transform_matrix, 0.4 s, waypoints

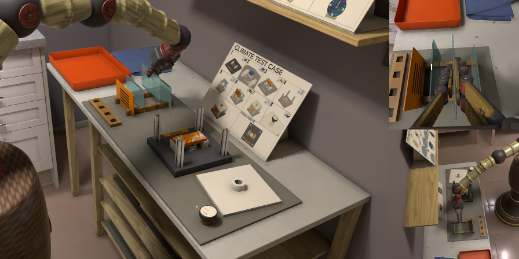R 720 556 145, -5 67 -74, 100 6 0, 2. Camera 86 -856 836, 44 73 -52, 88 -48 7
matrix: -0.046 0.998 -0.045 0.720 0.740 0.065 0.669 0.556 0.671 -0.003 -0.742 0.145; gripper: 0.002

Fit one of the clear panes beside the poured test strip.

matrix: -0.036 0.998 -0.044 0.735 0.737 0.056 0.674 0.483 0.675 -0.008 -0.738 0.199; gripper: 0.000
